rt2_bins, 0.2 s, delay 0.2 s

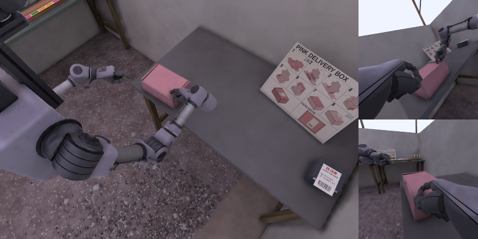R 508 -129 879, -41 44 -80, 61 78 12, 0, tips 32 78 94, 26 110 121, 5 40 64, -11 37 59, -27 36 55. L 421 175 914, 31 -47 -82, -71 47 -53, 0, tips 33 -78 95, 26 -110 121, 5 -40 64, -11 -37 59, -27 -36 55. Base. Camera 89 -558 1810, 33 33 -88, 62 -79 -6

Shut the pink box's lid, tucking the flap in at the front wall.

0 121 116 156 128 128 128 255 128 128 128 128 129 128 128 128 128 128 128 128 128 128 128 128 128 128 128 128 128 255 128 128 128 128 128 128 128 128 128 128 128 128 128 128 128 128 128 128
